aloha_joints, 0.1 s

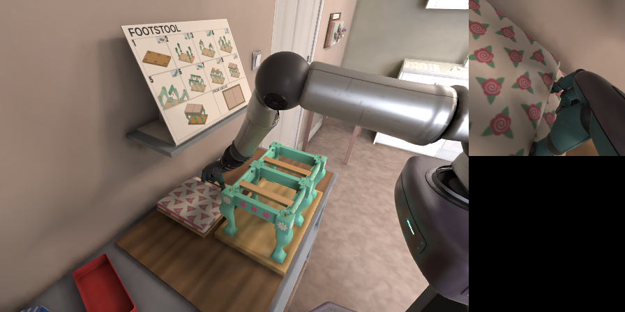R joints -2 83 -32 75 -52 -25 77, 656 -172 64, 0 0 -100, 98 -20 0, 62, tips 15 -6 125, 15 99 126, 6 44 74, -10 40 66, -21 39 60. Torso joints 866. Base. Camera 340 432 659, 30 -78 -55, -93 -36 1
[-0.033, 1.445, -0.559, 1.310, -0.916, -0.438, 1.337, 0.65, 0.015, -0.006, 0.125, 0.015, 0.099, 0.126, 0.006, 0.044, 0.074, -0.010, 0.040, 0.066, -0.021, 0.039, 0.060, 0.866, 0.000, 0.000, 0.000]

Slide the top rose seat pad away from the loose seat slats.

[-0.028, 1.426, -0.558, 1.321, -0.937, -0.440, 1.345, 0.65, 0.015, -0.006, 0.125, 0.015, 0.098, 0.125, 0.006, 0.044, 0.074, -0.010, 0.040, 0.066, -0.021, 0.039, 0.060, 0.866, 0.000, 0.000, 0.000]
